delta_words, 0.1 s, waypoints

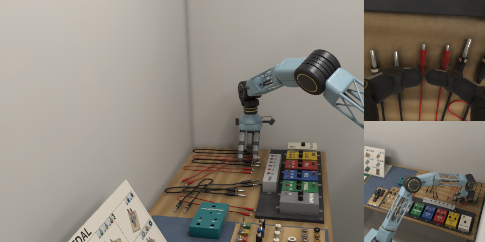R 269 690 1910, 1 100 0, -26 0 -97, 3, tips 0 -15 158, 30 124 157, 0 12 160, -30 124 157. Base. Camera 722, -1 27 96, 100 5 0

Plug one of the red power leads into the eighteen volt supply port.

R down 3 tipaway 0 open 1t500500500i500500500m500501500r500500500 B500500500
